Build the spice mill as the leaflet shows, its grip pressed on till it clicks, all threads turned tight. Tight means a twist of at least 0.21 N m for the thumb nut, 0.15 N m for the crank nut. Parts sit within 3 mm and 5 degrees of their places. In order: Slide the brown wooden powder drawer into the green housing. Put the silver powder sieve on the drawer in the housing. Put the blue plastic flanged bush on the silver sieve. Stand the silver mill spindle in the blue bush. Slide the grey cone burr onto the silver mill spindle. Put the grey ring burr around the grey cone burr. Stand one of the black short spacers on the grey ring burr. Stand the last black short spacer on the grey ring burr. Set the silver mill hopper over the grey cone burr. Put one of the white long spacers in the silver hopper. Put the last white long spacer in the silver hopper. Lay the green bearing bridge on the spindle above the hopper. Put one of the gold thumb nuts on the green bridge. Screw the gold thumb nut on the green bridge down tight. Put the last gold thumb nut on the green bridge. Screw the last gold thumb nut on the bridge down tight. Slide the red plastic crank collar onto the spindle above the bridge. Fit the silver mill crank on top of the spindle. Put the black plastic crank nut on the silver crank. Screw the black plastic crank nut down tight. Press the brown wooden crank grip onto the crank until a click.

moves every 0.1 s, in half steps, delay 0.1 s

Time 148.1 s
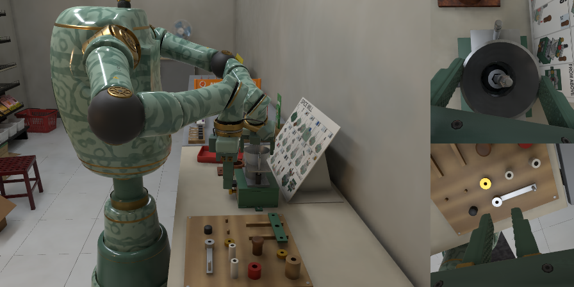C520 R510603453500600501486501401023e461544399 L537616538511586550597501478086e509549577

L500510500
L500502500
hold
hold
R504524496500502500507 L498500500500500500512
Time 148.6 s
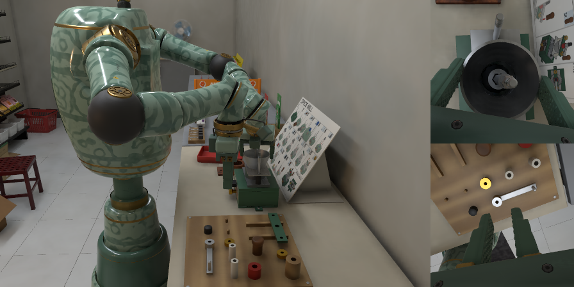C520 R510603453500600501486501401023e461544399 L537617538511586550598500478086e508550577

R508552490500504500500 L498496498
R511574486500506500500 L497476488
R515588485500506500500 L493452476498500500500
R515594485498506500500 L483434469496500500500
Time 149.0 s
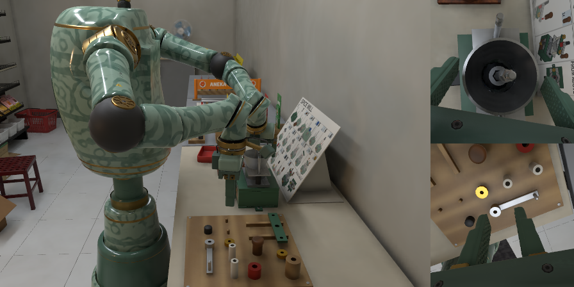C520 R512615451500600500483500401030e461548400 L536614537511586550597500478098e509549576

R515592485498508498500 L475430479494500502500
R511574488500506498500 L467454531490500504500
R508552492500504498500 L462484584486498503500
R504526498 L461498610484498505500e508502642
